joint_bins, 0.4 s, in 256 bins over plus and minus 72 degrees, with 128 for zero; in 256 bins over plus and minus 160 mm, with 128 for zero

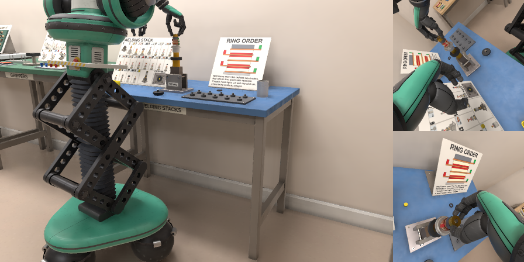R joints 133 21 -112 109 87 -92 120, 470 -47 1040, 0 0 -100, 79 -61 0, 19, tips 15 28 124, 24 63 125, 6 62 125, -10 40 63, -21 39 57. L joints 74 61 -49 101 113 -90 -50, 455 216 1040, 0 0 -100, 0 100 0, 36, tips 15 -21 124, 24 -73 126, 6 -72 125, -10 -40 66, -21 -39 60. Torso joints 241. Base. Camera -790 -1147 1049, 76 58 -30, 61 -79 -1

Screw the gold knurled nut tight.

124 113 127 105 149 106 166 4 130 141 123 127 121 126 127 121 125 128 128 124 128 129 126 128 128 128 129 128 128 128 96 128 128 128 128 128 128 128 128 128 128 128 128 128 128 128 128 128 128 128
